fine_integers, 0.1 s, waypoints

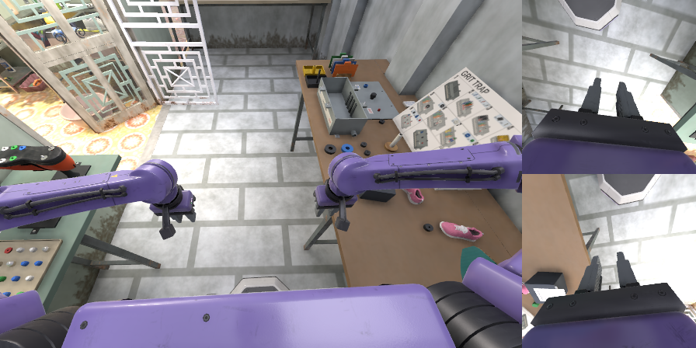R 343 -209 983, 1 0 -100, -1 100 0, 30. L 345 212 983, 1 0 -100, 0 100 0, 30. Base. Head -3 56. Camera 118 -3 1536, 56 -3 -83, -5 -100 0
34314,-20926,98322,-106,31343,-64,2973,34473,21166,98300,-68,31327,-51,2965,0,0,0,-487,9812

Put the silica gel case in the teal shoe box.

34503,-20845,98271,-134,31367,-90,2973,34652,21164,98234,-17,31345,-14,2965,3030,0,-1,-536,9691
